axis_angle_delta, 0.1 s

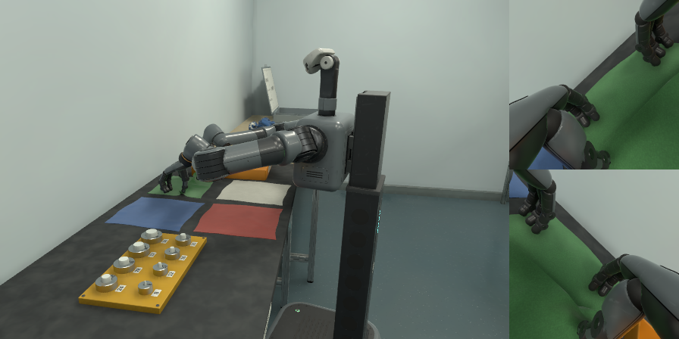R 643 -18 16, 0 0 -100, 92 39 0, 48, tips 17 15 123, 26 78 124, 6 81 124, -15 79 121. L 606 148 16, 1 -1 -100, -100 -8 -1, 47, tips 17 -16 123, 26 -79 125, 6 -81 124, -15 -79 121. Base. Camera -244 1351 523, 37 -88 -28, -92 -39 2

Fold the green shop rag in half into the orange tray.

right position: 0.3 0.1 -0.3; rotation: 0.11 0.96 -0.24 0.1; gripper: 1.3; thumb: 0.2 2.6 -0.6; index: -0.1 -1.4 -0.2; middle: 0.0 -0.8 -0.1; ring: 0.0 -0.4 0.0
left position: 0.4 0.1 -0.2; rotation: -0.15 -0.23 0.96 0.1; gripper: 1.2; thumb: 0.2 -2.6 -0.5; index: -0.1 1.4 -0.2; middle: 0.0 0.9 -0.1; ring: 0.0 0.5 0.0
base: 0.0 0.0 0.0
